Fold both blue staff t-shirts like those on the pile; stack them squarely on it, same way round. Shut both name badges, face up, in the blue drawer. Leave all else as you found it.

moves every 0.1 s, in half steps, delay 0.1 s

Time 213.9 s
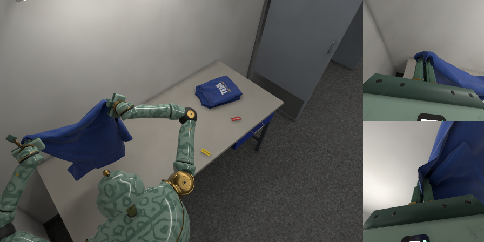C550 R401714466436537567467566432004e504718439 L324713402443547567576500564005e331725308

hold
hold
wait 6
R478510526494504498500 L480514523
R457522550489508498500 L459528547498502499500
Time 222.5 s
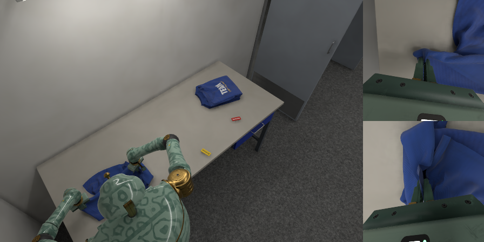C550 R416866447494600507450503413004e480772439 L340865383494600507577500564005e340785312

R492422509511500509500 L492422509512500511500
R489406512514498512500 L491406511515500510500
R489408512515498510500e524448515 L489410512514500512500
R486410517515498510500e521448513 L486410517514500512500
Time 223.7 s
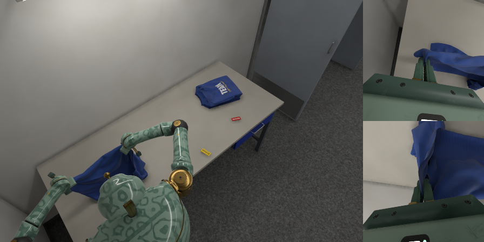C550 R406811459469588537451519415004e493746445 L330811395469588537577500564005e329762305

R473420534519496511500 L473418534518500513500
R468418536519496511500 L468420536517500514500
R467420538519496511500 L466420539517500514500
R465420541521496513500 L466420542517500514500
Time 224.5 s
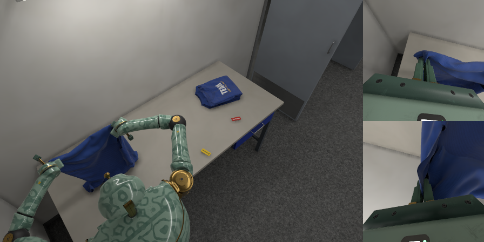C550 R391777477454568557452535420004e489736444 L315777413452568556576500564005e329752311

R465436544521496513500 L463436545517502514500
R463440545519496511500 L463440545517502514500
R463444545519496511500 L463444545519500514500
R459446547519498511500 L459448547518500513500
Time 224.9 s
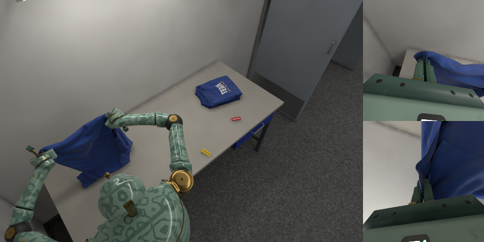C550 R383764487447555564451542423004e484735443 L307764423446555564577500564005e331750317

R457448550521498510500 L457448550515500513500
R453450554519498509500 L454448556515500513500
R453452557519498509500 L452452559515500513500e525478548
R454456556519498509500 L454456556515500513500
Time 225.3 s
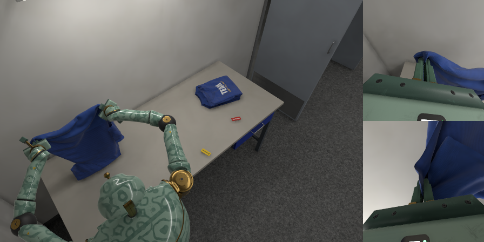C550 R373753499443542570449549429004e474735441 L297753435442543569577500564005e336747326

R458462548518496510500 L458462548517500514500
R468472536519496509500 L468472536517500514500
R482482521518498507500 L482484521514500512500
R497504503503500503500 L497506503502500501500
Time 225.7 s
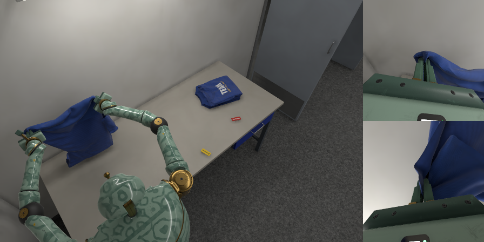C550 R366747507439530573448555434004e466736439 L289747443438530573576500564005e340745333

R512526486488502495500 L513526488489500491500
R526550470481504491500 L526550470485500487500
R535570456479502490500 L535570456483502486500
R543584450479502487500 L540586448482500484500e473530452
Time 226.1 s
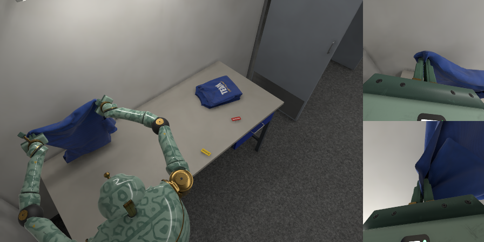C550 R370758502442541570449550429004e471738441 L294757438441541570577500564005e337749329

R546588447479502487500 L544590446482500484500e477532456
R547588446478504489500 L547590446482500484500e480528456
R546582447479504490500e535512509 L546582447482500484500
R543572447481502489500 L543572447482500484500
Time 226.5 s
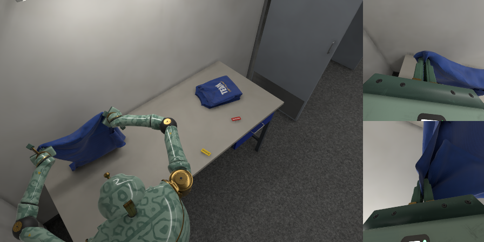C550 R380776491447555564452543424004e480742443 L303776426447556564577500564005e333755320

R541564450481502489500 L541564450483500486500
R541558453479504487500 L539560452483500486500
R541558453479504487500 L539558452483500486500
R541554453481504489500 L541554453483500486500
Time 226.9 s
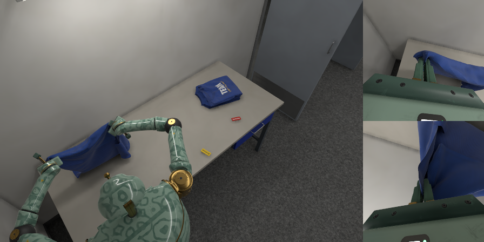C550 R388789481454568557453535419004e485743444 L312789416453568556577500564005e331759313

R539552452482504490500 L539554452483500486500
R539550452481504489500 L541552450483500486500
R541550450481504489500 L541552450482500487500
R541548450481504489500 L542548452482500487500
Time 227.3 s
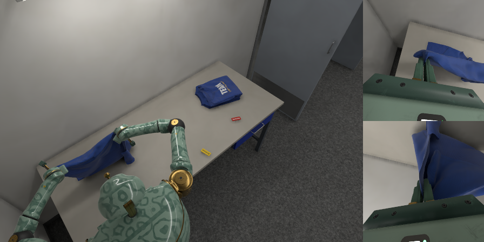C550 R397801470461579548453528416004e489745444 L320801406460578547577500564005e330762309

R542546452482502487500 L542546452483500486500
R542544452482502487500 L542546449483500486500
R543542450482504490500 L542544449483500486500e498500485
R545542449482504490500 L543542447483500486500
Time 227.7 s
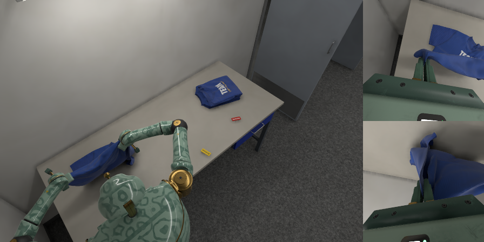C550 R406811460469587538453521414004e493747445 L329811395469587537577500564005e329763305

R544540446484504488500 L546540447485500487500
R544540446484504488500 L546542444485500487500
R546538444484504488500 L546538444485500487500
R547538443484502488500 L546538444485500487500
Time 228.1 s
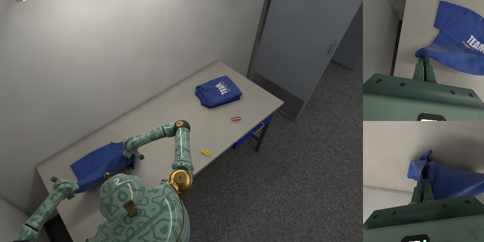C550 R415820448478594527452514413004e496749445 L339820384477593527577500564005e328765300

R547536446486502488500e513500501 L547536446486500488500
R547534446485504490500e508500499 L547534446486500488500
R544532446484504488500e511508499 L544532446484500488500
R543530447484504488500 L543530447484500488500
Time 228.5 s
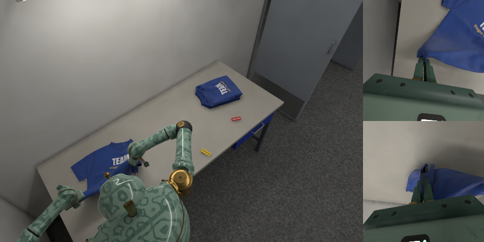C550 R425828436486598517451508413004e499750444 L349828372486597517577500564005e328767297

R542528452485504490500 L543530450486500488500
R541528453488502489500 L541528453488500489500
R538524453491500492500 L538526453491500492500
R537522455492500493500 L535522456492500493500
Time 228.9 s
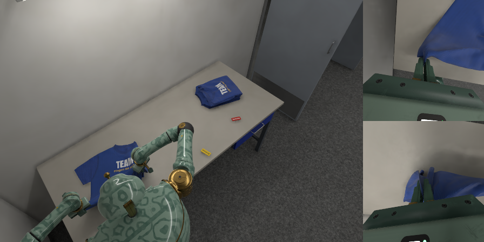C550 R434834426493599509450504413004e501753444 L358834362493599508577500564005e329769293

R537522458492500493500 L537520458492500493500
R534520461492500493500 L535520459492502493500
R530518465493500496500 L529518464494500495500
R518510479494500498500 L518510476495500496500
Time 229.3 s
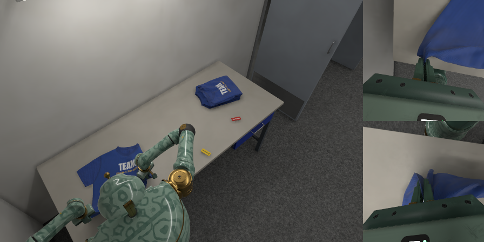C550 R441839418498600504450502413004e503756443 L365839353497600503577500564005e329771290

R508502491
hold
hold
hold
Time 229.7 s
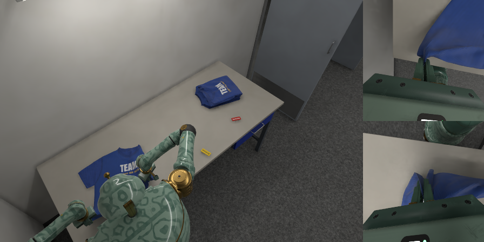C550 R442839417498600502450501413004e503756443 L365839352498600502577500564005e329771290

hold
hold
L500500500
hold
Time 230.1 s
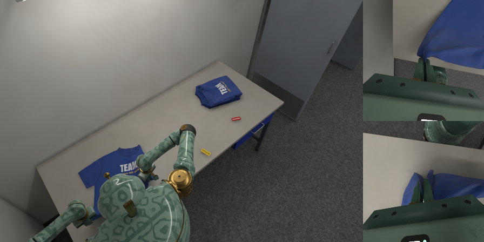C550 R442839417498600502450501413004e503756443 L365839352498600502577500564005e329771290

hold
hold
hold
hold
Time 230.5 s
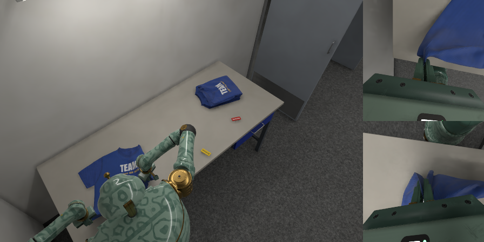C550 R442839417498600502450501413004e503756443 L365839352498600502577500564005e329771290

hold
hold
hold
hold
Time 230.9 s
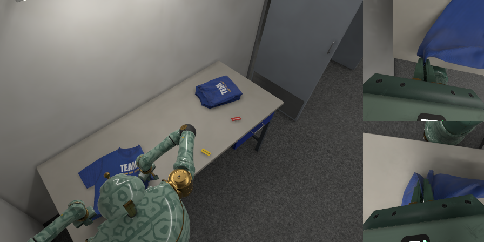C550 R442839417498600502450501413004e503756443 L365839352498600502577500564005e329771290

hold
hold
hold
R500514500 L500514500
R500530500 L500528500
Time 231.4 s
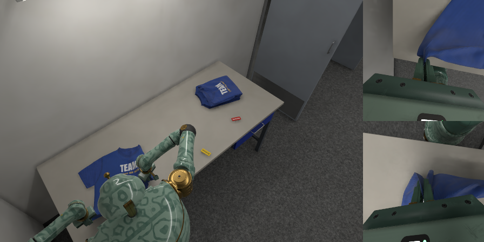C550 R442840417498600502450501413004e503757443 L365840352498600502577500564005e330772290

R497534500 L499534502
R497532503 L499534502
R495530506 L495532506
R489530512 L491530513
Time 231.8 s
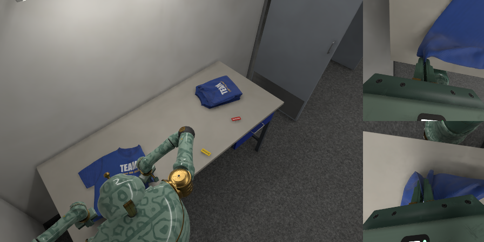C550 R441848417498600502450501413004e501761443 L365848353498600502577500564005e331776291

R483530520 L483528520
R478530526 L478530526
R474528530 L474530530
R474530530 L475530531
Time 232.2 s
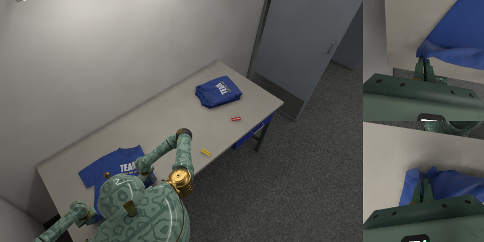C550 R436854423498600502450501413004e497764442 L360854359498600502577500564005e333779294

R475530531 L474530530
R475530531 L474530530
R472530532 L474530533
R471532533 L470530535
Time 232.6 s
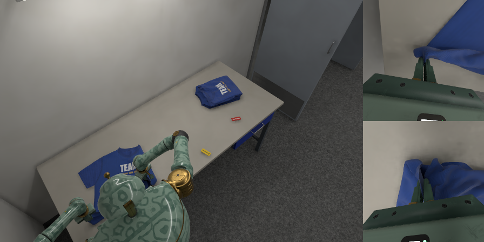C550 R431861430498600502450501413004e492768441 L354861366498600502577500564005e335782299

R468532536 L468532536
R470530535 L471530536
R482518521 L483518522
hold
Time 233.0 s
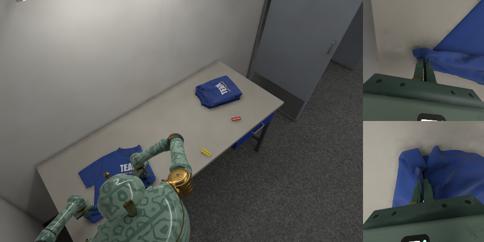C550 R425868437498600502450501413004e486772440 L349867373498600502577500564005e338785305

hold
L500498497
R500498500
hold
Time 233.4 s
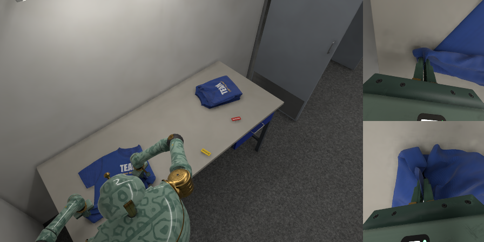C550 R425867437498600503450501413004e486772440 L349867372498600502577500564005e338785305

hold
hold
R493504508
R487510518
R486508519 L500500500
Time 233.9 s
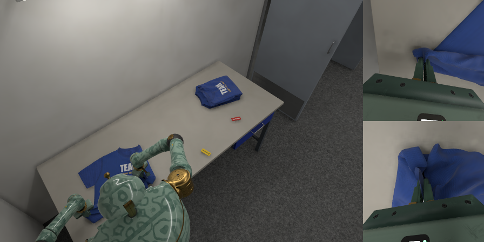C550 R424868438498600503450501413004e485773439 L349867372498600502577500564005e338785305

R487504515500500500521
R489500512
R491496511500500500535
R492494509
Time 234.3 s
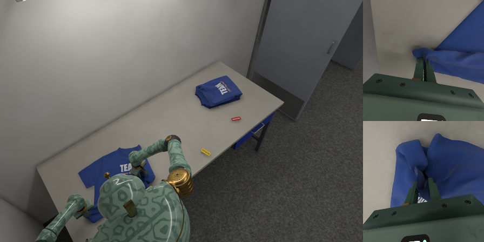C550 R421869441499600502450501413039e482774438 L349867372498600502577500564005e338785305

R495490506500502500500e495490503
R500480500500512500500e499482507
R504468493498524499503
R507456485498530499500
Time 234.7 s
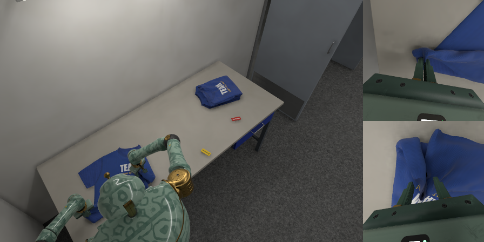C550 R421866442499600502445501417053e482771440 L349867372498600502577500564005e338785305

R511448481498532499500
R511452478497530497500
R513462476497530497500
R511476475498532499500
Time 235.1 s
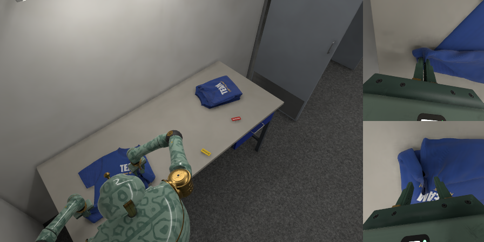C550 R423856438500600500427500432053e486764442 L349867372498600502577500564005e338785305

R510488477498534499503
R511492478498536499500
R511494475500534500500
R512494474500534500500
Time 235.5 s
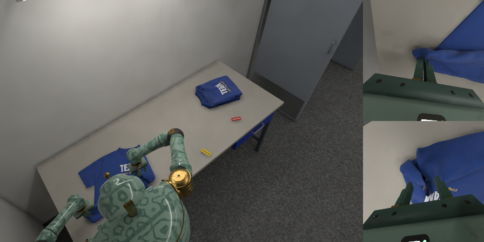C550 R425853433500600500412500453056e488763442 L349867372498600502577500564005e338785305

R511494472500534500500
R511496472501534498500
R512496471501534498500
R511496470500534500500
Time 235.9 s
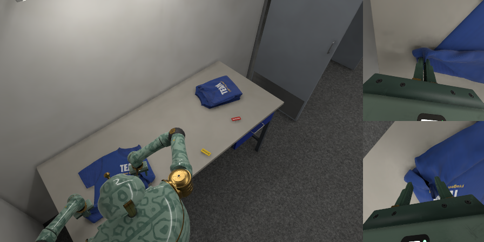C550 R427852427501600500403501477056e489762443 L349867372498600502577500564005e338785305

R512498468500534500500
R513498466500536500500
R513498469500532500500e497496500
R507498480500520500500
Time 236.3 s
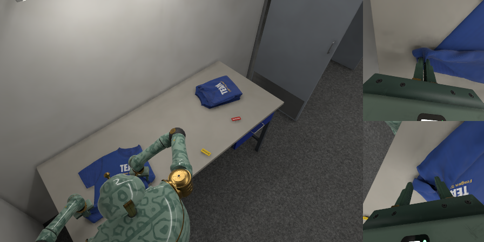C550 R430852420500600500400500503056e489762443 L349867372498600502577500564005e338785305

hold
R501500498
hold
hold
hold
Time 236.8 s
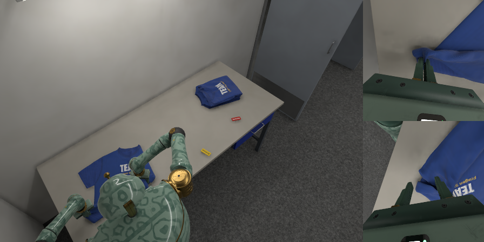C550 R430852418500600500400500508056e489762443 L349867372498600502577500564005e338785305

R498508496500512500497
R495516490500526500495
R495520488500530500500
R495518488500530500500
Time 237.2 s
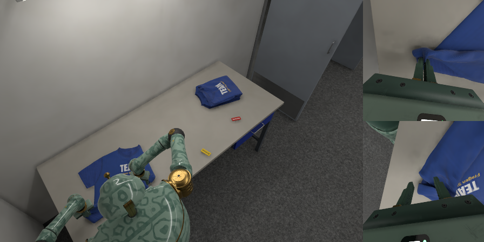C550 R430855417500600500403500523051e487764442 L349867372498600502577500564005e338785305

R495518488500528500500
R494518489500528500497
R494518489500530500500
R495518488500530500500
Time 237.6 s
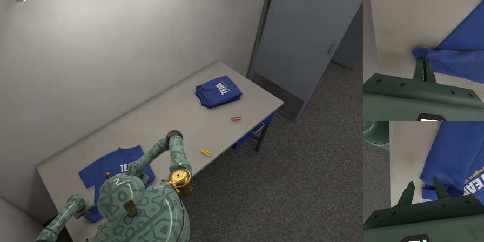C550 R428859414500600499410501544048e485767441 L349867372498600502577500564005e338785305

R495518488502530501500
R495520488502530501496
R495520488500530500500
R495518488500528500500
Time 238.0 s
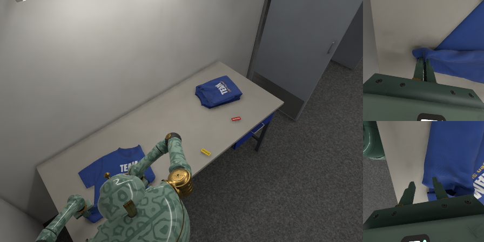C550 R427863412500600500423500563044e483771440 L349867372498600502577500564005e338785305

R496518489500528500500
R495516490500528500500
R497510492500518500500
R500504497500506500497
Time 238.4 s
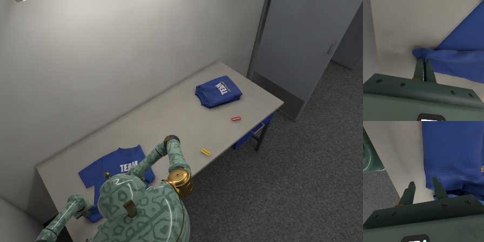C550 R426867410500600499436501577044e481774438 L349867372498600502577500564005e338785305

R500500500500500500497
hold
hold
hold
R512512516
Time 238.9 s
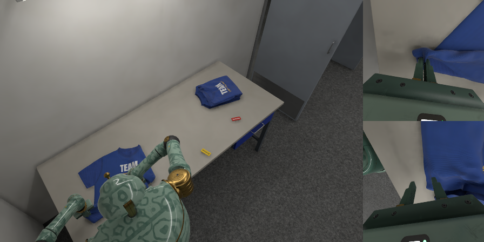C550 R426867410500600499436501577041e481774438 L349867372498600502577500564005e338785305

R521526531497500497500
R522532530495500496500
R514530520
R506526511498500499500
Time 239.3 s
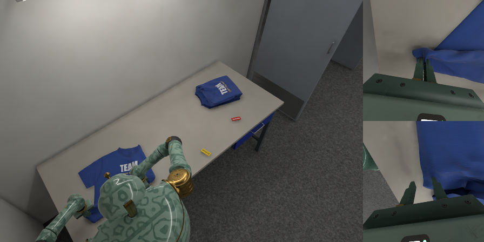C550 R430873416502600497436503576041e484776438 L349867373498600502577500564005e338785305

R503524503
R501522498
R498520499
R500512500
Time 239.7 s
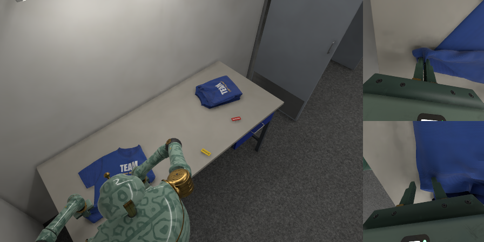C550 R430878416502600497436504576041e483779436 L349867372498600502577500564005e338785305

hold
hold
hold
R499502502500500500496
R497502503500500500490
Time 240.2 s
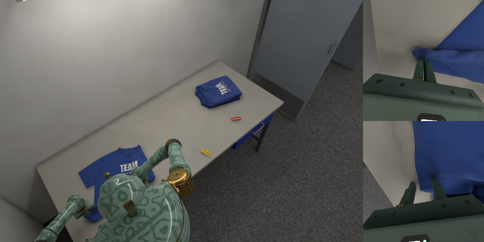C550 R430879416502600497436504576037e483780436 L349867372498600502577500564005e338785305

R497500503
R497500503500500500494
R496500505
R496500505500500500495
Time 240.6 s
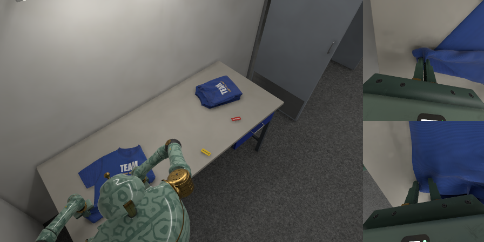C550 R429879417502600497436503576025e483780436 L349867372498600502577500564005e338785305

R496500505
R497500503502500501494
R496500505
R496500505500500500496
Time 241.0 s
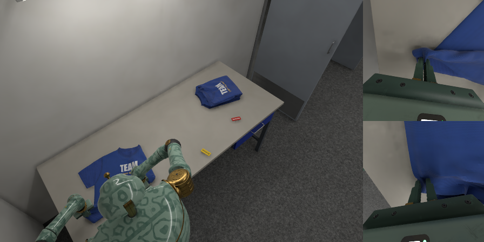C550 R428879418501600498436502576014e482780436 L349867372498600502577500564005e338785305

R496500505500500500500
R496500505500500500497
R496500505
R497500503502500501500
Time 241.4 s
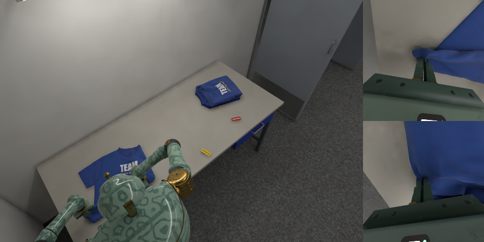C550 R427879419501600498436503576004e482780436 L349867372498600502577500564005e338785305

R499500502
hold
hold
R500500500500500500495
hold
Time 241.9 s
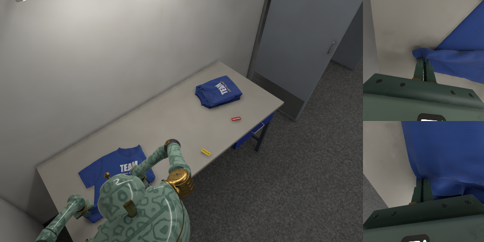C550 R427879419501600498435502576003e482780436 L349867372498600502577500564005e338785305

hold
hold
R500500500
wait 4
R499500502
hold
hold
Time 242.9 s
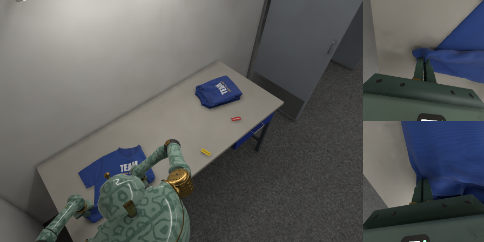C550 R427879420501600498436502576002e482780436 L349867372498600502577500564005e338785305

hold
R503490500 L500492497
R505478497 L501484496
R507470498502500501500 L502478494
R508468499 L502478491
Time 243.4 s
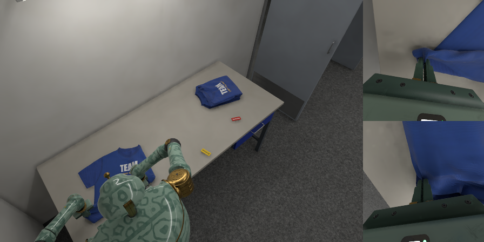C550 R427876419501600498435502576002e484777437 L349865372498600502577500564005e337784304

R510464501 L502476489
R510462501500500500500e512470513 L503476487
R510458504 L506474487
R512454505 L507472482
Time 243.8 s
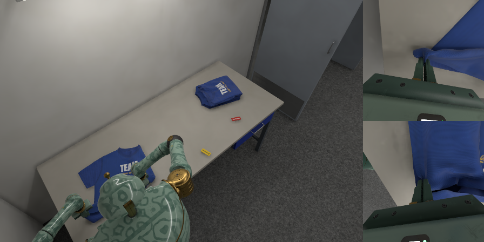C550 R429868420500600499435500576002e487771440 L349860370498600503577500564005e335781301

R513450509500500500500 L510470479
R516446512 L512470474
R516444512 L513468469
R516444512 L513468469
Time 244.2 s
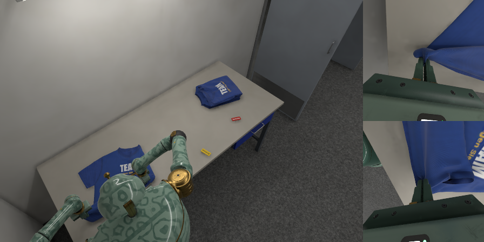C550 R432857422499600500435500576002e493764442 L352854365498600503577500564005e332778296

R512464508 L509480481
hold
hold
hold
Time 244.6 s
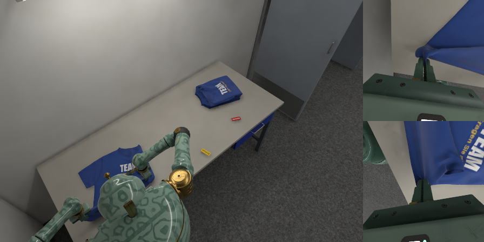C550 R434851423500600499436500576002e495761443 L353850361498600502577500564005e332777294

hold
hold
hold
hold
